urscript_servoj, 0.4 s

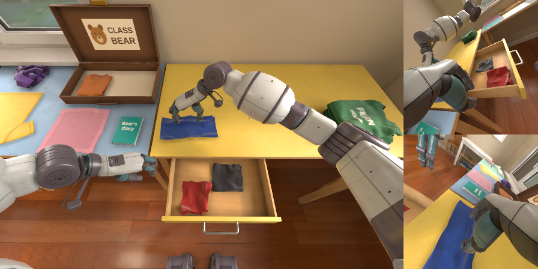R joints 74 28 -64 95 77 -66 -37, 653 62 806, 0 1 -100, -1 100 1, 70, tips 22 13 153, 30 103 155, 6 104 154. L joints 41 83 -57 137 67 -23 -16, 393 207 817, 7 -16 -98, -42 89 -17, 26, tips 21 -35 153, 30 -81 155, 6 -82 155. Torso joints 464. Base. Head 0 58. Camera 193 0 1409, 53 0 -85, 0 -100 0
servoj([1.2967, 0.4896, -1.1122, 1.6608, 1.3463, -1.1451, -0.6536]) # right
rq_move(105) # right
set_thumb([0.022, 0.013, 0.153]) # right
set_index([0.030, 0.103, 0.155]) # right
set_middle([0.006, 0.104, 0.154]) # right
servoj([0.7230, 1.4537, -0.9932, 2.3941, 1.1693, -0.4016, -0.2830]) # left
rq_move(199) # left
set_thumb([0.021, -0.035, 0.153]) # left
set_index([0.030, -0.081, 0.155]) # left
set_middle([0.006, -0.082, 0.155]) # left
set_torso([0.464])
set_base([0.000, 0.000, 0.0000])
set_head([0.0015, 1.0119])

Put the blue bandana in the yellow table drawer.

servoj([1.2735, 0.4795, -1.1219, 1.6297, 1.3445, -1.1278, -0.7028]) # right
set_thumb([0.021, 0.013, 0.153]) # right
set_index([0.030, 0.103, 0.154]) # right
servoj([0.7232, 1.4538, -0.9934, 2.3939, 1.1703, -0.4013, -0.2838]) # left
set_thumb([0.022, -0.035, 0.154]) # left
set_base([0.000, 0.000, 0.0001])
